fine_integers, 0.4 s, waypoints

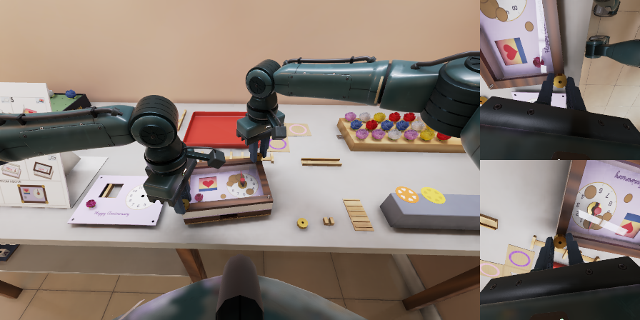R 524 -50 78, 1 0 -100, -55 84 -1, 22. L 369 124 78, 0 0 -100, -98 22 0, 22. Base. Head 0 44. Camera 111 0 457, 72 0 -69, 0 -100 0
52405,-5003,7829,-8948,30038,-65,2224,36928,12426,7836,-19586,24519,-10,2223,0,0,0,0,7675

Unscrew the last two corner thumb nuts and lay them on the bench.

52329,-4935,7731,-20998,23295,-181,23,37031,12337,7835,-28234,13861,-71,43,-21,14,1,-2,7672
